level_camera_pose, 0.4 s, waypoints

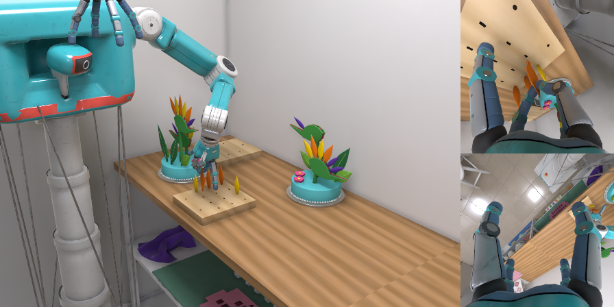R -260 135 1004, 0 100 0, 83 0 56, 126, tips 0 -73 123, 72 0 123, 0 72 123, -72 0 123. L -94 612 1389, -21 92 34, -82 2 -57, 0, tips 0 6 122, 82 0 119, 0 -5 123, -83 0 119. Base. Camera 738, 0 37 93, 100 1 0
R435534501500600500583500556126t500500500i500500500m500500500r500500500 L477653597479592534418502443000t500500500i500500500m500500500r500500500 B500500500

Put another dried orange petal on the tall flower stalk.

L478652598479592532418502443000t500485490i496500502m500522483r498500499
